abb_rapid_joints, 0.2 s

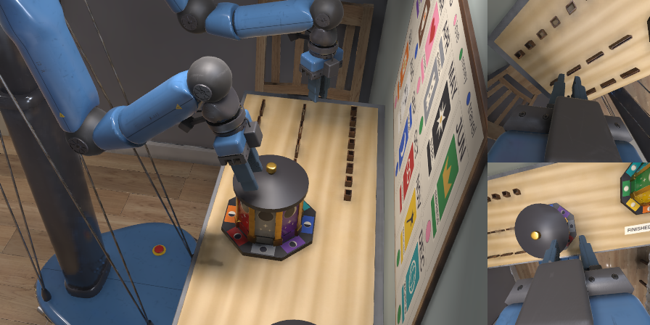R joints 8 6 126 3 -113 -7, 483 -262 238, 32 0 -95, 0 -100 0, 40. L joints -9 26 81 0 -107 -36, 581 139 148, 0 0 -100, -71 -71 0, 18. Torso joints 840. Base. Camera 609 -1004 989, -13 71 -69, 98 18 0
T_ROB_R: MoveAbsJ [7.9,5.6,125.9,2.8,-112.8,-6.6], vmax, fine, tool0;
T_ROB_R: g_MoveTo 39.9;
T_ROB_L: MoveAbsJ [-8.7,25.9,81.1,0.0,-106.9,-36.3], vmax, fine, tool0;
T_ROB_L: g_MoveTo 17.9;
Set_torso [839.8];
Set_base [0.0,0.0,0.0];

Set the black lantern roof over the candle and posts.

T_ROB_R: MoveAbsJ [12.6,4.5,126.2,4.1,-112.4,-10.6], vmax, fine, tool0;
T_ROB_L: MoveAbsJ [-8.6,26.0,80.9,0.0,-106.8,-36.4], vmax, fine, tool0;
Set_base [-0.2,0.0,0.0];
